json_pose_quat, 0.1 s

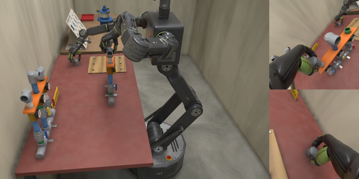R 618 -373 823, 0 1 -100, 80 60 0, 39, tips 15 21 124, 23 75 125, 6 76 125, -10 40 66, -21 39 59. L 341 113 1130, 0 0 -100, -94 33 0, 29, tips 15 -25 124, 23 -69 125, 7 -70 125, -10 -43 56, -22 -42 51. Base. Camera 331 1327 1702, -9 -82 -57, -100 10 2
{"right": {"position": [0.618, -0.373, 0.823], "rotation": [0.002, -0.448, -0.894, -0.002], "gripper": 0.039, "thumb": [0.015, 0.021, 0.124], "index": [0.023, 0.075, 0.125], "middle": [0.006, 0.076, 0.125], "ring": [-0.010, 0.040, 0.066], "little": [-0.021, 0.039, 0.059]}, "left": {"position": [0.341, 0.113, 1.130], "rotation": [0.001, 0.579, -0.815, 0.002], "gripper": 0.029, "thumb": [0.015, -0.025, 0.124], "index": [0.023, -0.069, 0.125], "middle": [0.007, -0.070, 0.125], "ring": [-0.010, -0.043, 0.056], "little": [-0.022, -0.042, 0.051]}, "base": [0.000, 0.000, 0.000]}

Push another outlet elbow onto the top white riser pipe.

{"right": {"position": [0.618, -0.373, 0.818], "gripper": 0.033, "thumb": [0.015, 0.023, 0.124], "index": [0.023, 0.074, 0.125], "middle": [0.006, 0.075, 0.125], "ring": [-0.010, 0.040, 0.065], "little": [-0.021, 0.040, 0.059]}, "left": {"position": [0.341, 0.113, 1.126], "gripper": 0.015, "thumb": [0.017, -0.043, 0.119], "index": [0.022, -0.061, 0.123], "middle": [0.007, -0.060, 0.122], "ring": [-0.010, -0.044, 0.056], "little": [-0.021, -0.041, 0.051]}}
